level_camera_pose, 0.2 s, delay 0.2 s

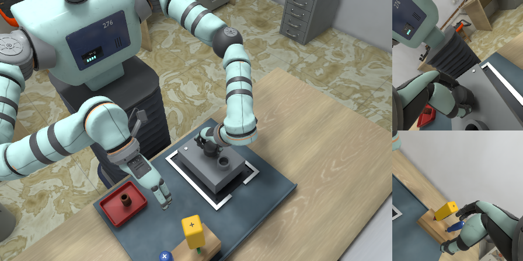R -121 588 289, 2 100 0, 66 -1 -75, 62, tips 12 2 105, 18 77 106, 3 77 105. L 6 747 510, 0 100 0, 83 0 -55, 38, tips 14 -14 105, 19 -64 106, 3 -64 105. Base. Camera 877, -4 79 61, 100 5 0
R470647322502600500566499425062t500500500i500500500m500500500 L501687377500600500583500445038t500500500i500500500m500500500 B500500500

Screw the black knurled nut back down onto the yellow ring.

Rt500499500i500500499m500501499 L501687377500600500597500477044t500503500i500496500m500497500
